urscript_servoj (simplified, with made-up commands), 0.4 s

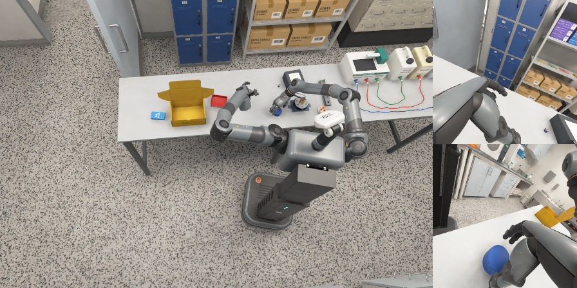R joints 103 14 -130 69 4 51 66, 463 137 953, -2 -1 -100, -64 77 1, 81, tips 16 -1 123, 28 96 125, 6 96 124, -13 40 67. L joints 77 125 -97 132 -138 18 -46, 490 344 1099, 55 -59 -59, -67 -74 11, 53, tips 17 1 123, 28 -93 125, 6 -44 75, -13 -40 67. Torso joints 740. Base. Camera -555 451 2639, 38 3 -93, 17 -98 3
right: servoj([1.7932, 0.2484, -2.2684, 1.1960, 0.0633, 0.8913, 1.1502])
right: rq_move(40)
right: set_thumb([0.016, -0.001, 0.123])
right: set_index([0.028, 0.096, 0.125])
right: set_middle([0.006, 0.096, 0.124])
right: set_ring([-0.013, 0.040, 0.067])
left: servoj([1.3479, 2.1875, -1.6973, 2.2975, -2.4109, 0.3066, -0.7984])
left: rq_move(114)
left: set_thumb([0.017, 0.001, 0.123])
left: set_index([0.028, -0.093, 0.125])
left: set_middle([0.006, -0.044, 0.075])
left: set_ring([-0.013, -0.040, 0.067])
set_torso([0.740])
set_base([0.000, 0.000, 0.0000])

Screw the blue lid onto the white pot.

right: servoj([1.7087, 0.2225, -2.2439, 1.1303, 0.0008, 0.8809, 1.1593])
right: rq_move(48)
right: set_thumb([0.017, 0.000, 0.123])
right: set_index([0.028, 0.094, 0.124])
right: set_middle([0.006, 0.094, 0.124])
left: servoj([1.3455, 2.1885, -1.6931, 2.2973, -2.4021, 0.3066, -0.8048])
left: set_thumb([0.016, 0.001, 0.123])
left: set_middle([0.006, -0.044, 0.074])
left: set_ring([-0.013, -0.041, 0.067])
set_torso([0.739])
set_base([0.000, 0.000, -0.0002])
